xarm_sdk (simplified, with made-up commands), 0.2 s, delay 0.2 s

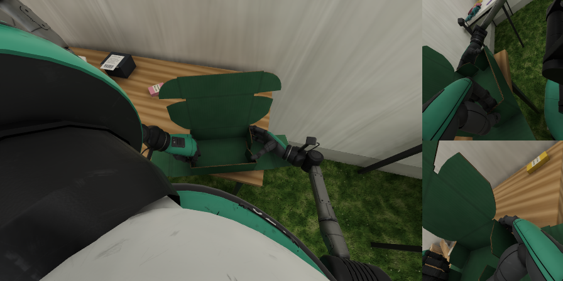R 377 104 835, -65 76 -11, 76 63 -14, 96, tips 28 -26 114, 22 120 116, 4 120 117, -13 121 113, -26 111 98. L 200 233 839, 3 -4 -100, -66 75 -5, 0, tips 15 -39 124, 21 -51 124, 5 -50 125, -12 -49 121, -27 -49 110. Base. Head 35 59. Camera 74 40 1368, 38 30 -87, 57 -82 -3
right.set_servo_cartesian([376.7, 104.5, 835.3, -128.8, -79.8, 78.8])
right.set_gripper_position(850)
right.move_thumb(28.4, -26.4, 114.2)
right.move_index(21.6, 119.5, 115.7)
right.move_middle(3.9, 119.8, 117.0)
right.move_ring(-12.5, 120.8, 113.1)
right.move_little(-26.4, 110.9, 97.6)
left.set_servo_cartesian([199.9, 233.4, 839.5, -177.2, 0.0, -138.4])
left.set_gripper_position(0)
left.move_thumb(14.9, -38.5, 123.6)
left.move_index(20.6, -50.8, 124.4)
left.move_middle(5.1, -49.6, 124.7)
left.move_ring(-11.8, -48.7, 121.0)
left.move_little(-27.2, -48.9, 109.6)
base.move(0.0, 0.0, 0.0)
head.move(35.1, 58.7)

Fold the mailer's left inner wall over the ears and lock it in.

right.set_servo_cartesian([375.2, 103.4, 828.0, -131.5, -80.6, 81.5])
right.move_thumb(15.2, -25.2, 114.6)
right.move_index(21.2, 118.3, 116.8)
right.move_middle(3.8, 119.2, 116.5)
right.move_ring(-12.5, 119.8, 113.1)
right.move_little(-27.8, 111.1, 97.6)
left.set_servo_cartesian([201.3, 233.1, 841.7, -173.6, 0.2, -137.6])
left.move_thumb(14.8, -36.7, 123.9)
left.move_index(21.4, -52.5, 124.5)
left.move_middle(3.2, -51.4, 125.0)
left.move_ring(-12.2, -50.6, 121.3)
left.move_little(-27.5, -49.8, 109.6)
base.move(0.2, 0.0, 0.0)
head.move(35.0, 58.6)
